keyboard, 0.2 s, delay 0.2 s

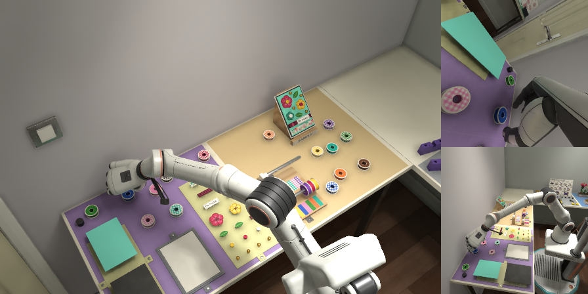R -340 1290 890, -13 87 48, -97 0 -26, 33, tips 21 29 177, 21 104 178, 9 62 105, -14 57 94, -30 55 85. Base. Camera 2147, 0 77 64, 100 0 0

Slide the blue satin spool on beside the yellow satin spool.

> f12 x5 thumb 0 4 0 index 0 -5 0
